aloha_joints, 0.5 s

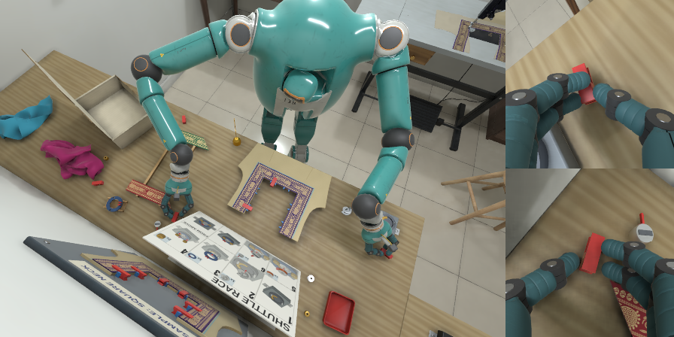R joints 49 80 -59 101 36 -47 136, 564 -437 21, 66 -16 -74, 12 -94 31, 19, tips 0 -18 145, 12 18 146, -12 18 146. L joints 61 28 -33 72 6 -98 143, 646 288 48, 41 53 -74, 48 -82 -31, 5, tips 0 12 145, 12 -8 145, -12 -14 147. Torso joints 470. Base. Camera 742 -144 858, -41 -3 -91, -7 100 0
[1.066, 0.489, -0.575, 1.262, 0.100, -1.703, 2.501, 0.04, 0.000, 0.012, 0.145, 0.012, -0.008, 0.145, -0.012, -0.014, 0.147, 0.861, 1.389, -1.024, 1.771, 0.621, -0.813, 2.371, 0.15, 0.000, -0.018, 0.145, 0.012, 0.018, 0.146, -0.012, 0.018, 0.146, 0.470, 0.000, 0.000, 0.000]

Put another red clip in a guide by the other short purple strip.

[1.068, 0.489, -0.575, 1.261, 0.100, -1.704, 2.501, 0.00, 0.000, 0.009, 0.144, 0.012, -0.008, 0.146, -0.012, -0.009, 0.145, 0.859, 1.387, -1.025, 1.766, 0.621, -0.813, 2.370, 0.09, 0.000, -0.014, 0.145, 0.012, 0.013, 0.146, -0.012, 0.013, 0.146, 0.470, 0.000, 0.000, 0.000]
